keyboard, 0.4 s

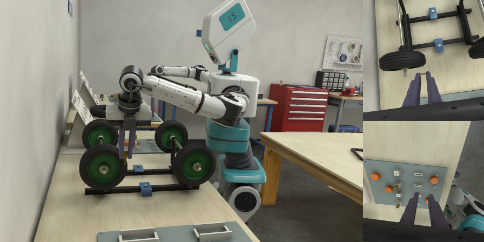R -117 378 1789, 6 95 -30, 98 1 22, 27. L -152 334 956, -8 95 31, 97 0 26, 15. Base. Camera 533, 2 22 98, 100 -8 0

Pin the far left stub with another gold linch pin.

L> a54 r7 s5 x15
